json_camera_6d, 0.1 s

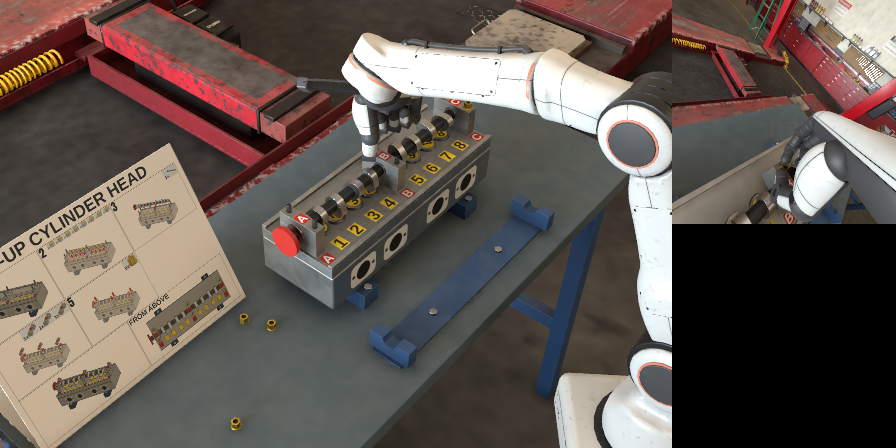R 65 -133 1590, 0 73 69, 19 -67 71, 1, tips 25 49 155, 26 80 157, 9 63 100, -14 60 89, -31 58 80. Base. Camera 1178, 0 -73 -68
{"arm": {"position": [0.065, -0.133, 1.590], "rotation": [-0.982, -0.126, 0.139, 0.187, -0.674, 0.715], "gripper": 0.001, "thumb": [0.025, 0.049, 0.155], "index": [0.026, 0.080, 0.157], "middle": [0.009, 0.063, 0.100], "ring": [-0.014, 0.060, 0.089], "little": [-0.031, 0.058, 0.080]}, "base": [0.000, 0.000, 0.000]}

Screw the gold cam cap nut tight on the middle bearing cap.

{"arm": {"position": [0.065, -0.133, 1.590], "rotation": [-0.982, -0.125, 0.140, 0.188, -0.674, 0.715], "gripper": 0.008, "thumb": [0.026, 0.044, 0.154], "index": [0.025, 0.085, 0.156], "middle": [0.009, 0.063, 0.100], "ring": [-0.014, 0.060, 0.089], "little": [-0.031, 0.058, 0.080]}, "base": [0.000, 0.000, 0.000]}
